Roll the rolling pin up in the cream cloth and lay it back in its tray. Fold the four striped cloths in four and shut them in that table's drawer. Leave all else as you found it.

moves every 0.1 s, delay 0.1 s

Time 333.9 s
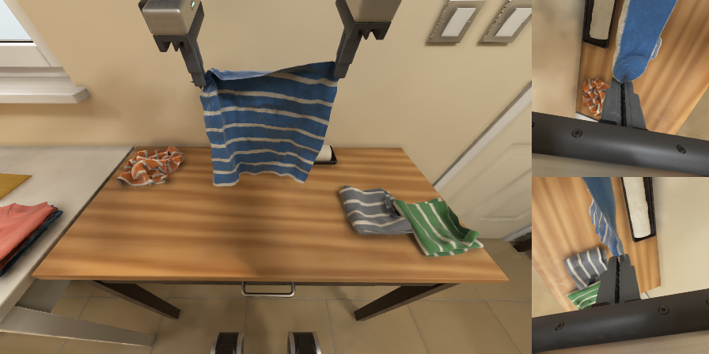C546 R534530347501596527501473596002e582478278 L469535347500596526500526404003e412494289 E500546

R501507504 L495513504
R501505503499500500500 L496510503499500500500
R500503501 L498505501
R500501500
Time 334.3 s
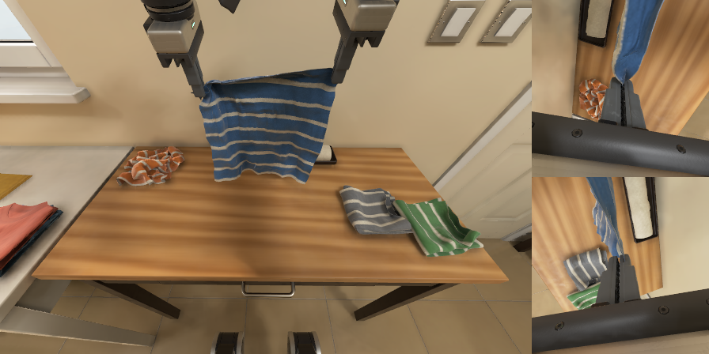C546 R534533349501597525501475597002e582479281 L467540348500597524500524403003e411497290 E500546

hold
hold
hold
hold
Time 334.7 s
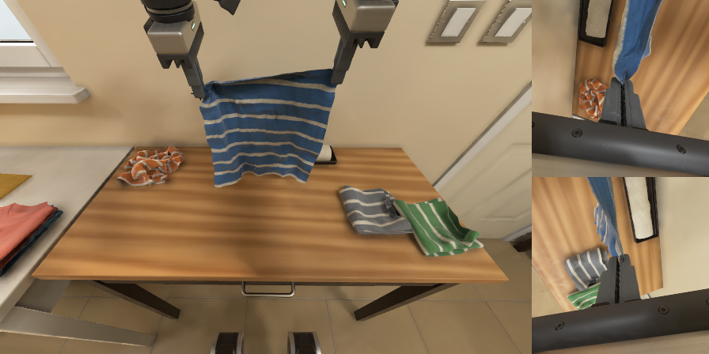C546 R534533348501597525501475597002e581479281 L467540348500597524500524403003e411497290 E500546

L500500500
hold
hold
hold
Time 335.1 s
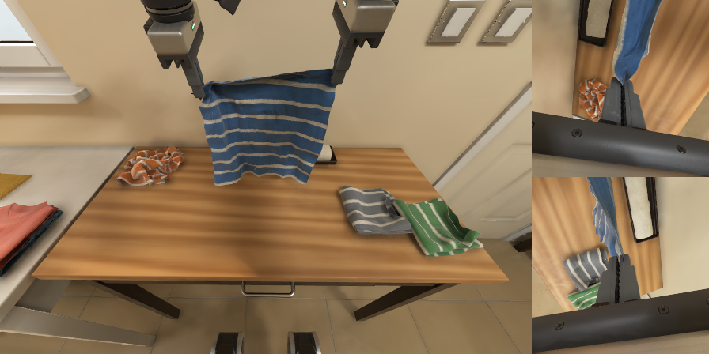C546 R534533348501597525501475597002e582479281 L467540348500597524500524403003e411497290 E500546

hold
hold
hold
hold
